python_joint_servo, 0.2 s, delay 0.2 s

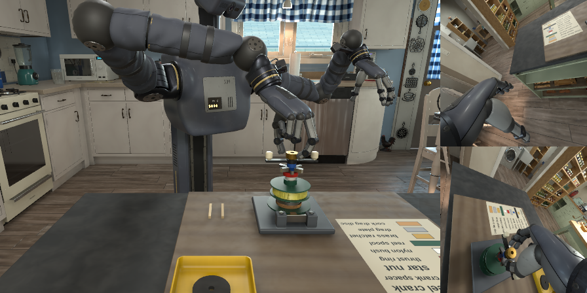R joints 120 35 -112 109 78 -57 62, 550 -80 160, 0 -1 -100, 95 31 0, 32, tips 15 23 124, 24 70 125, 6 70 125, -10 41 64, -22 40 57. L joints -11 74 52 127 83 -98 24, 378 425 212, 0 0 -100, -100 0 0, 96, tips 15 12 123, 21 -106 124, 4 -106 125, -13 -107 122, -28 -104 102. Torso joints 577. Base. Camera 989 -514 344, -83 49 -28, 51 86 0
right.servo_j([2.087, 0.609, -1.961, 1.903, 1.366, -1.001, 1.082])
right.gripper.move(0.032)
right.move_thumb(0.015, 0.023, 0.124)
right.move_index(0.024, 0.070, 0.125)
right.move_middle(0.006, 0.070, 0.125)
right.move_ring(-0.010, 0.041, 0.064)
right.move_little(-0.022, 0.040, 0.057)
left.servo_j([-0.194, 1.289, 0.900, 2.212, 1.445, -1.713, 0.417])
left.gripper.move(0.096)
left.move_thumb(0.015, 0.012, 0.123)
left.move_index(0.021, -0.106, 0.124)
left.move_middle(0.004, -0.106, 0.125)
left.move_ring(-0.013, -0.107, 0.122)
left.move_little(-0.028, -0.104, 0.102)
torso.move(0.577)
base.move(0.000, 0.000, 0.000)

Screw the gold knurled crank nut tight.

right.servo_j([1.890, 0.708, -1.762, 1.735, 1.787, -0.910, 0.038])
right.move_thumb(0.015, 0.024, 0.124)
right.move_index(0.024, 0.069, 0.125)
right.move_middle(0.006, 0.071, 0.125)
right.move_ring(-0.010, 0.041, 0.066)
right.move_little(-0.022, 0.040, 0.059)
left.servo_j([-0.195, 1.288, 0.899, 2.212, 1.443, -1.713, 0.416])
